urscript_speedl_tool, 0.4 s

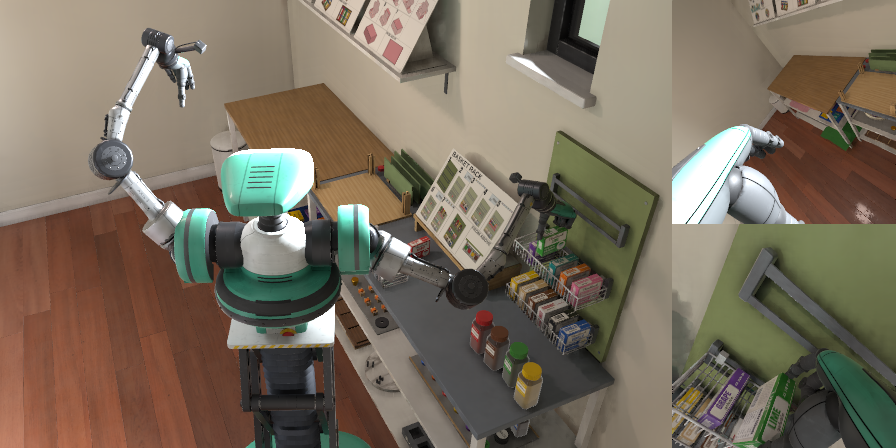R 590 1124 1440, 7 100 3, 92 -7 39, 55, tips 15 -1 125, 16 93 126, 6 45 63, -10 43 56, -22 42 50. L -459 750 1649, 0 100 0, -1 0 -100, 96, tips 15 12 123, 21 -106 124, 4 -106 125, -13 -107 122, -28 -104 102. Base. Camera 1543, -2 60 80, 100 4 0

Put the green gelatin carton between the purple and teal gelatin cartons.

speedl(in_tool([0.004, 0.024, 0.028, 0.05, -0.01, 0.02]), a=5) # right
rq_move(150) # right
set_thumb([0.000, 0.000, 0.000]) # right
set_index([0.000, 0.000, 0.000]) # right
set_middle([0.000, 0.000, 0.000]) # right
set_ring([0.000, 0.000, 0.000]) # right
set_little([0.000, 0.000, 0.000]) # right
speedl(in_tool([0.000, 0.000, 0.000, 0.00, 0.00, 0.00]), a=5) # left
rq_move(0) # left
set_thumb([0.000, 0.000, 0.000]) # left
set_index([0.000, 0.000, 0.000]) # left
set_middle([0.000, 0.000, 0.000]) # left
set_ring([0.000, 0.000, 0.000]) # left
set_little([0.000, 0.000, 0.000]) # left
set_base([0.000, 0.000, 0.000])
